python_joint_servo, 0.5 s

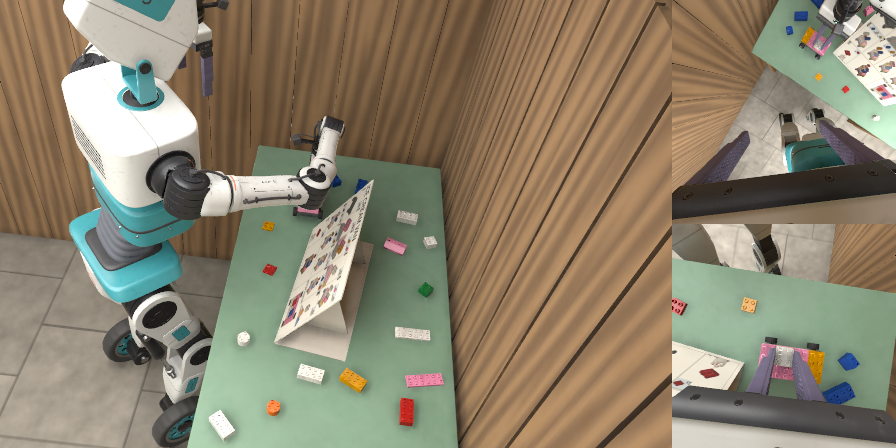R joints 73 14 -85 59 -92 83 -95, 521 -61 820, -16 13 -98, 66 75 -1, 30. L joints 112 35 -60 118 -51 115 -82, 272 138 1195, 0 0 -100, 0 -100 0, 128. Torso joints 383. Base. Camera -354 -1126 2182, 47 49 -74, 79 -60 11
right.servo_j([1.273, 0.237, -1.489, 1.030, -1.612, 1.454, -1.651])
right.gripper.move(0.030)
left.servo_j([1.952, 0.610, -1.051, 2.066, -0.883, 2.007, -1.439])
left.gripper.move(0.128)
torso.move(0.383)
base.move(0.000, 0.000, 0.000)

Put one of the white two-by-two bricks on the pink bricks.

right.servo_j([1.266, 0.232, -1.492, 1.020, -1.615, 1.446, -1.657])
right.gripper.move(0.021)
